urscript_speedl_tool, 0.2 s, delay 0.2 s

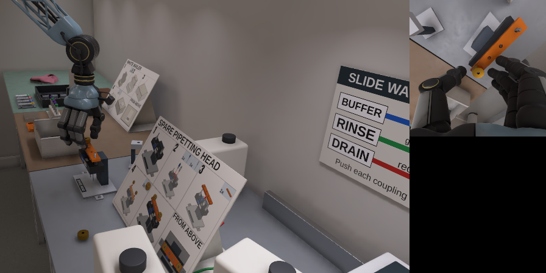R -351 439 1030, -1 100 -1, -37 -1 -93, 47, tips 0 -38 176, 30 47 178, 0 33 178, -30 46 178. Camera 592, 3 37 93, 100 -8 0

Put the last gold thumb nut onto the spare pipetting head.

speedl(in_tool([0.000, 0.000, -0.039, 0.00, 0.00, 0.00]), a=5)
rq_move(162)
set_thumb([0.000, -0.061, -0.025])
set_index([0.000, 0.292, -0.035])
set_middle([0.000, 0.061, -0.025])
set_ring([0.000, 0.292, -0.036])
